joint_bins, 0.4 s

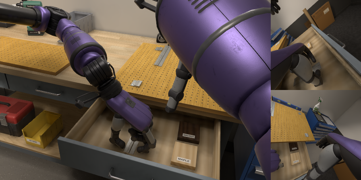R joints 89 40 -70 120 58 -98 73, 720 -191 1046, 0 0 -100, 100 0 0, 168, tips 26 -19 216, 37 182 218, 7 183 219, -22 184 213, -49 181 180. L joints 75 30 -96 117 39 -60 53, 603 -2 716, -2 2 -100, -71 70 2, 26, tips 29 -45 196, 29 -118 198, 11 -77 130, -17 -70 116, -37 -68 105. Torso joints 402. Camera 287 -596 1400, 41 75 -52, 89 -46 4

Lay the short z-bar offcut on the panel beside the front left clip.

128 128 128 128 128 128 128 255 128 128 128 128 128 128 128 128 128 128 128 128 128 128 128 128 128 128 128 128 128 128 0 128 117 128 129 140 128 128 128 128 128 128 128 128 128 128 128
